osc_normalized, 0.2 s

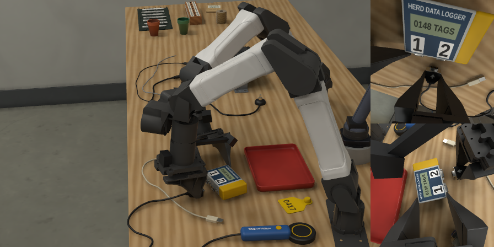R 350 121 33, -29 54 -79, 90 43 -3, 64. L 396 204 18, 11 3 -99, -46 89 -3, 30. Camera 301 1363 813, 9 -88 -47, -100 -8 -3

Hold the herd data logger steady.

[0.051, 0.022, -0.007, 0.008, -0.054, -0.027, -0.58, -0.070, -0.005, -0.004, -0.008, 0.069, -0.005, 0.34]
